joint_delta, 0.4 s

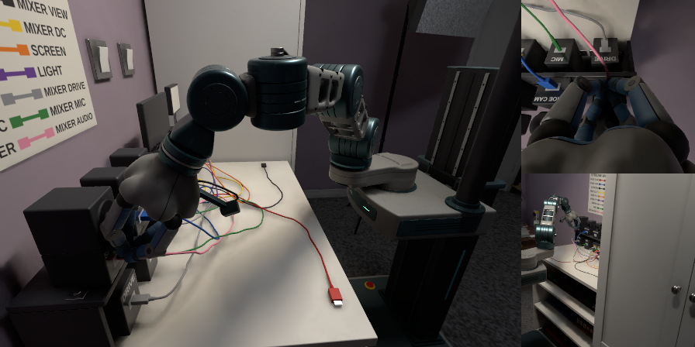R joints -14 -37 50 45 47 53 -38, 714 379 169, 55 -2 -84, 61 69 39, 0, tips 0 -10 159, 12 0 159, 0 7 157, -9 0 158. Torso joints 543. Base. Camera 554 720 430, -10 -91 -40, -99 11 1

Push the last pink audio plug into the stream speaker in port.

R514474495515506481515500t500538469i450500449m500454452r548500451 B500500499
